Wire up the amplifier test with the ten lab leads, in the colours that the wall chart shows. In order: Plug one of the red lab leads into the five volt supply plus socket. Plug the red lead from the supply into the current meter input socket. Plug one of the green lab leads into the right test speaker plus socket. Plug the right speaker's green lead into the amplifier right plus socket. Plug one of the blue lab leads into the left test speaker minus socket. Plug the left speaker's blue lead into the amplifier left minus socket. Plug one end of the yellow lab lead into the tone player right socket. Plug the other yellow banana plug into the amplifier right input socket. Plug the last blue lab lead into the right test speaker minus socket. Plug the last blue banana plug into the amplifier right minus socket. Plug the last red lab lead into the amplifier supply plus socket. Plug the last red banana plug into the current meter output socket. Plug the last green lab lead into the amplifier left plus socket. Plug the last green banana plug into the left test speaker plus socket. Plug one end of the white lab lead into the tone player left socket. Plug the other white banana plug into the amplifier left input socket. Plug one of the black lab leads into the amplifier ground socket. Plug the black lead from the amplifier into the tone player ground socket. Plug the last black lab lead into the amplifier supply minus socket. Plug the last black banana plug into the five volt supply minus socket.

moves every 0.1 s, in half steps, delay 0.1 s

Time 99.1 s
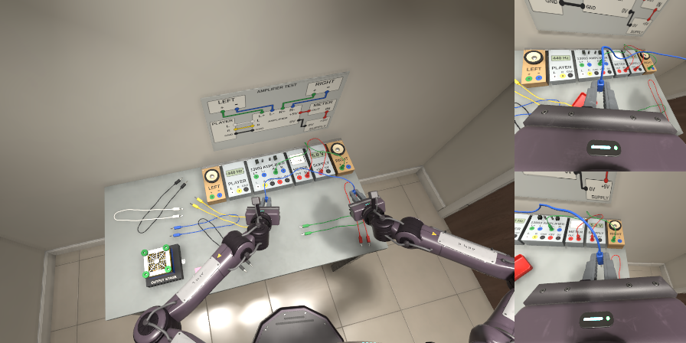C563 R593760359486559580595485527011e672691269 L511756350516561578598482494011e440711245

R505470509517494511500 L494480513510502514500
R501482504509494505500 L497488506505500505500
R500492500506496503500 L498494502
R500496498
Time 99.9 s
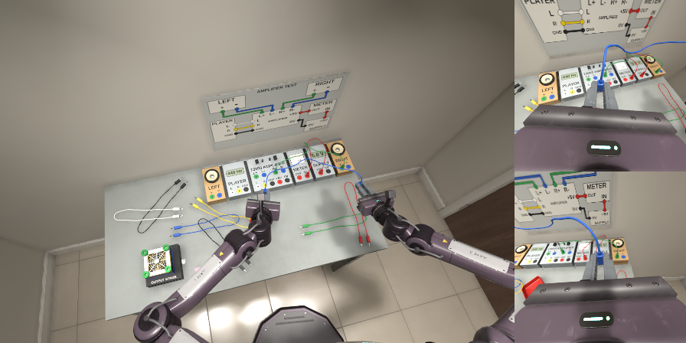C563 R596749363475542587596501527011e676690264 L509750355510553584599500488011e440710246

hold
L499500496
L497498495
hold
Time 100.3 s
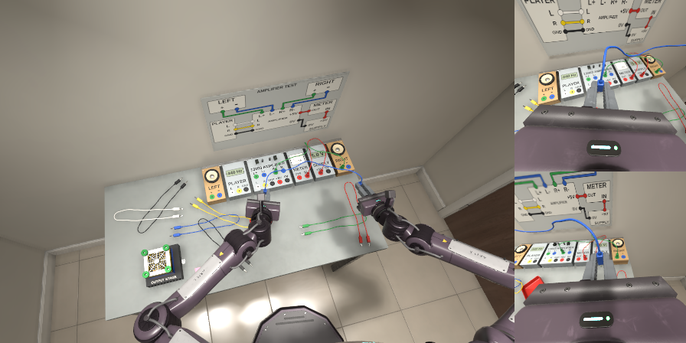C563 R596749363475542587596500527011e676690264 L509750355510553584599500488011e440710246

hold
hold
hold
hold
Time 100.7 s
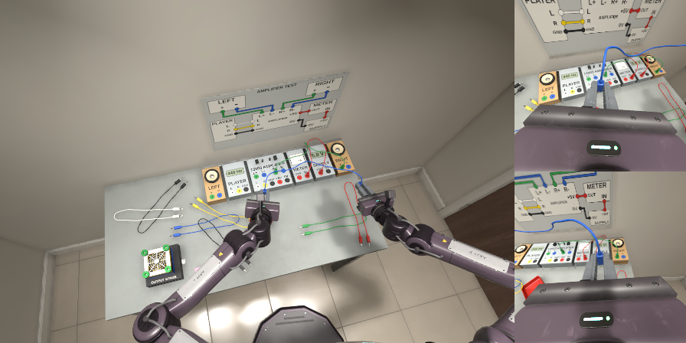C563 R596749363475542587596500527011e676690264 L509750355510553584599500488011e439709246

B502502502
B509508507
B519516513
B529524519
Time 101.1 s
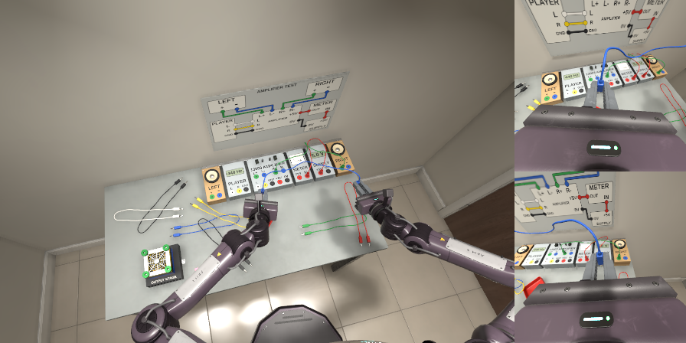C563 R593749365474541587596501528011e674690266 L506749356508553584599500490011e438709246

B536530524
B540534528
R496498497 B542536529
B541535528
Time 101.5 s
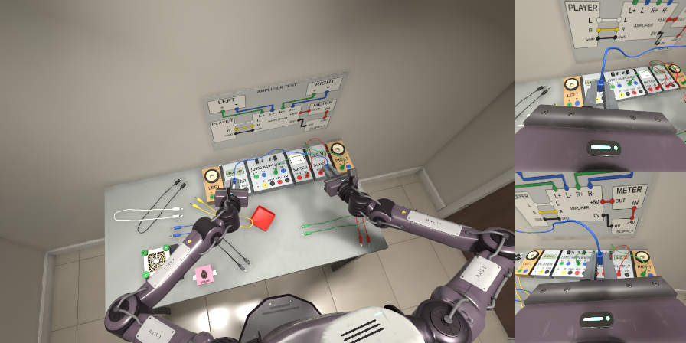C563 R563750384467542585593500536011e655691289 L477750368502554584600500498011e421709251

B537532526
L505496493 B530526522
B522519516
B514511509
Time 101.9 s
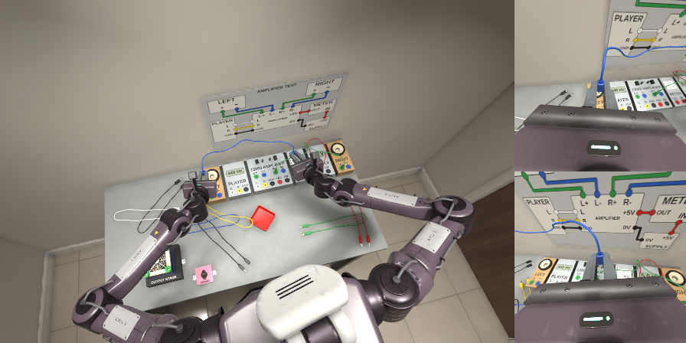C563 R534750397461542582591500542011e632690310 L450750375496554584600499505011e402709255

hold
hold
hold
hold
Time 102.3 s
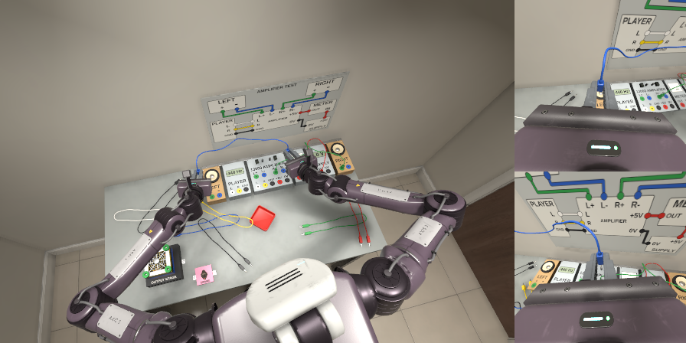C563 R532749398460542582590500543011e628690315 L447749375495553584600500506011e398709256

hold
hold
hold
hold
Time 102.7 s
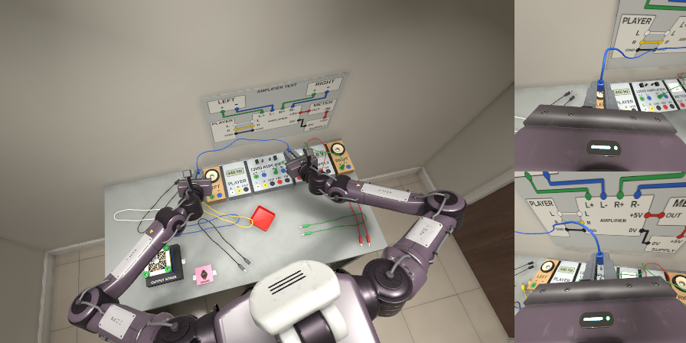C563 R532750399460542582590500543011e627691315 L447750376495554584600500506011e398710256

hold
hold
hold
hold
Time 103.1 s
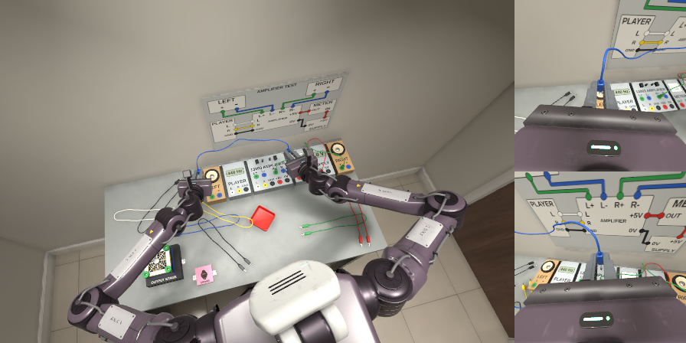C563 R532749398460542582590500543011e627690315 L447749375495553584600500506011e398709256

R495498509 L496504516
R491498521 L492510537
R484500538 L491518561
R478502553 L487526583
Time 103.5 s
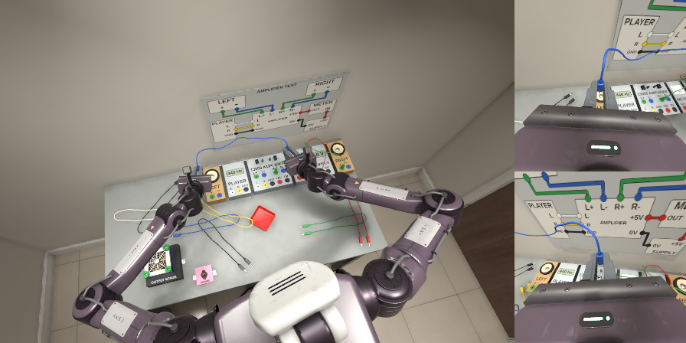C563 R530749402460542582590500543011e626691316 L446751382495554584600500506011e399711259

R467506572500502500500 L487538599
R459514583 L491546600
R451532582 L509556558
R447546567500502500500 L528560502
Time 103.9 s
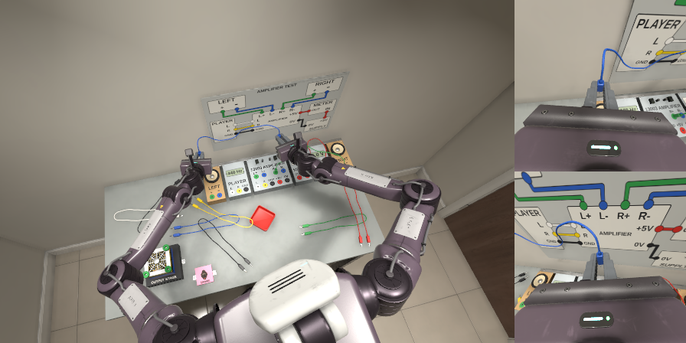C563 R523753420461542582590501543011e616694325 L444761403495554584600500506011e409715273

R455552528 L541556443
R469552489502502500500e452530513 L547546402502498500500
R479552463e469526505 L546546386
R485554449500502498500 L543552391
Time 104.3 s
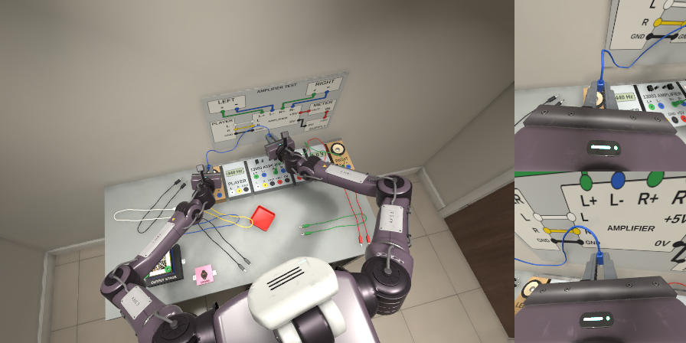C563 R514765425462542583591501541011e602701331 L453773389494553584600500507011e410719270

R489556440500502500500 L537568417
R490556434500502500500 L527580443
R493544438 L515578478
R496530449 L505566505
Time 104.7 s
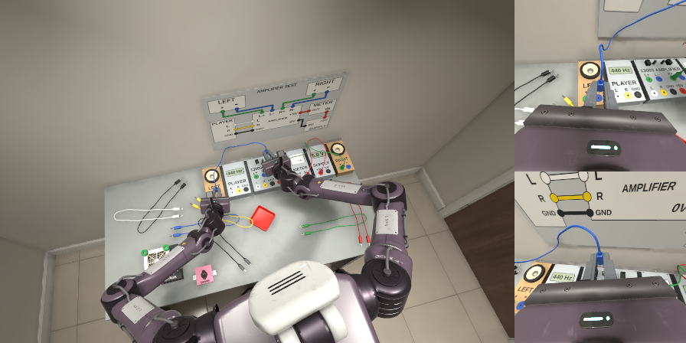C563 R511777411463542583592500540011e600707330 L460789373494553584600500507011e409724262

R499518465 L500548514
R499510478 L498532512
R500504486 L497516510
R499502492 L499506504
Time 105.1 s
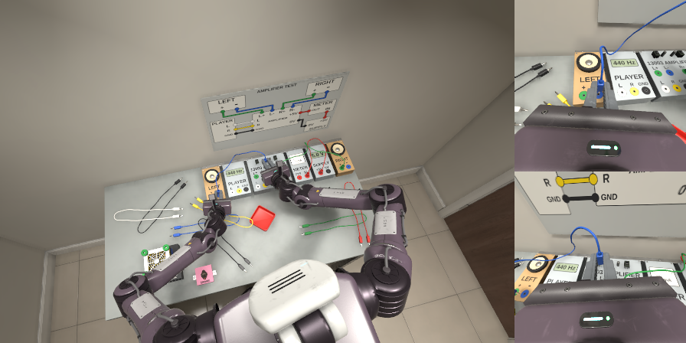C563 R511781405464542583592500540011e600709328 L460798376494553585600500507011e415728265

L500500502
hold
hold
hold
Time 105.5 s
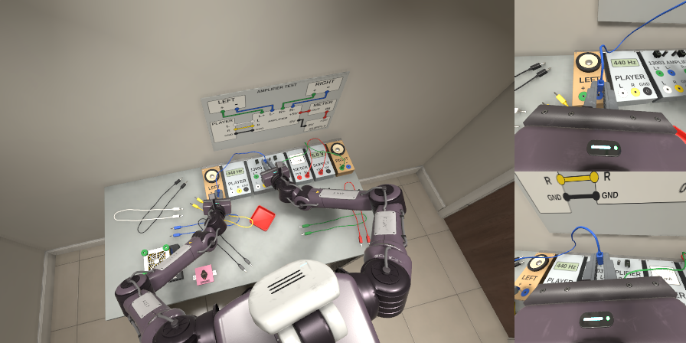C563 R510781404464542583592500540011e600709328 L460799377494553584600500507011e416729266

hold
hold
hold
R502496498
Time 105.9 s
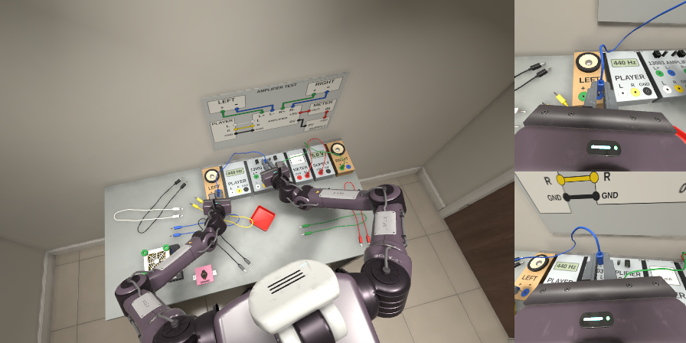C563 R510781404463542583592500540011e600709328 L460799377494553584600500507011e416729266

hold
hold
hold
hold
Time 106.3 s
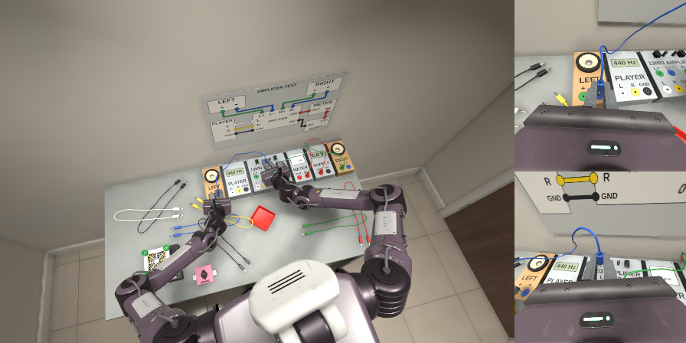C563 R511781404463542583592500540011e600709328 L460799377494553584600500507011e416729266

hold
hold
hold
L499506496
L497512495
